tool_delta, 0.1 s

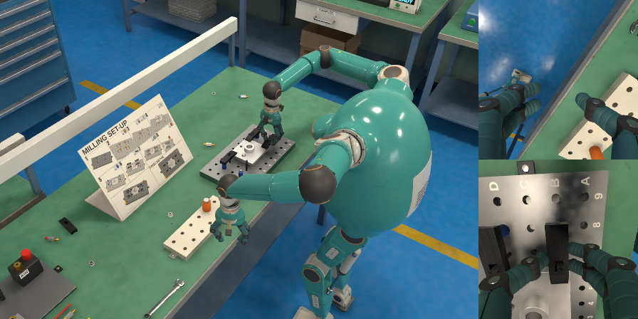R 139 1235 1533, 2 100 -1, 82 -2 -57, 20, tips 0 -19 145, 12 18 146, -12 18 146. L -15 1189 969, 0 100 0, -99 0 10, 41, tips 0 30 145, 12 -29 147, -12 -29 146. Base. Camera 1311, 1 66 75, 100 -1 0

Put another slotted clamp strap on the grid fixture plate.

R500500501500500500485t500514495i500488496m500487496 L500500500500500500499t500499500i500500500m500500500 B500500500
